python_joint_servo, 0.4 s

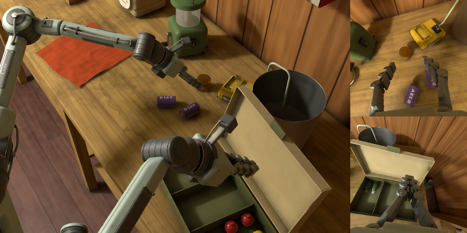R joints 141 19 -115 88 -78 54 -128, 665 28 270, 71 23 -66, 31 -95 0, 0. L joints -24 114 27 102 79 -62 59, 616 492 91, 56 29 -78, 46 -89 0, 76. Torso joints 268. Camera 466 -399 949, 7 65 -76, 99 -12 0
right.servo_j([2.460, 0.325, -2.012, 1.532, -1.367, 0.941, -2.239])
right.gripper.move(0.000)
left.servo_j([-0.421, 1.989, 0.469, 1.784, 1.375, -1.088, 1.024])
left.gripper.move(0.076)
torso.move(0.268)

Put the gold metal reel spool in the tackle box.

right.servo_j([2.460, 0.324, -2.012, 1.531, -1.367, 0.942, -2.240])
left.servo_j([-0.451, 1.999, 0.466, 1.729, 1.371, -1.054, 1.005])
